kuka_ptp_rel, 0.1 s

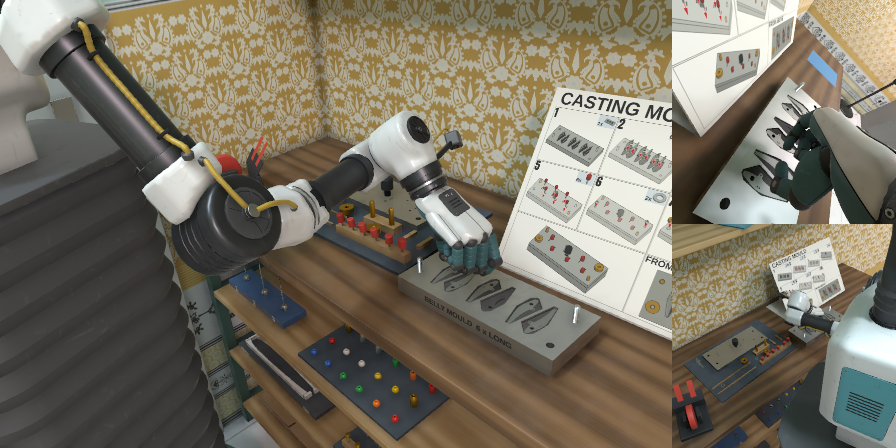R joints 1 32 86 -5 -97 103, 331 -544 47, -1 -1 -100, -28 -96 1, 7, tips 17 31 107, 18 63 108, 7 43 74, -10 40 66, -21 39 59. Torso joints 431. Base. Camera -325 -761 522, 73 49 -48, 51 -85 -10

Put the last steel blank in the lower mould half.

PTP_REL {A1 -0.09, A2 0.05, A3 0.19, A4 0.06, A5 -0.11, A6 0.04}
GRIP(6.7)
